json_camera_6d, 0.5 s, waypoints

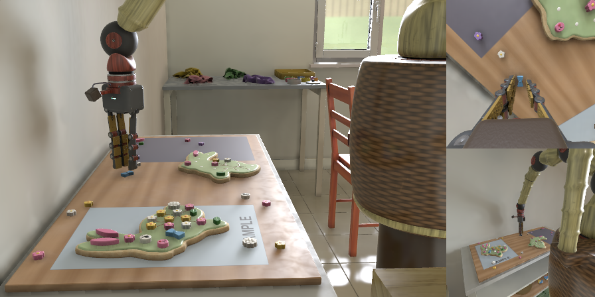R -228 27 1097, 1 97 25, 80 15 -58, 26. Base. Camera 353, -1 -97 -25
{"arm": {"position": [-0.228, 0.027, 1.097], "rotation": [0.601, -0.205, 0.773, 0.800, 0.146, -0.583], "gripper": 0.026}, "base": [0.000, 0.000, 0.000]}

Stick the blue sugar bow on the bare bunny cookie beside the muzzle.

{"arm": {"position": [-0.228, 0.044, 1.102], "rotation": [0.587, -0.204, 0.784, 0.810, 0.148, -0.567], "gripper": 0.012}, "base": [0.000, 0.000, 0.000]}
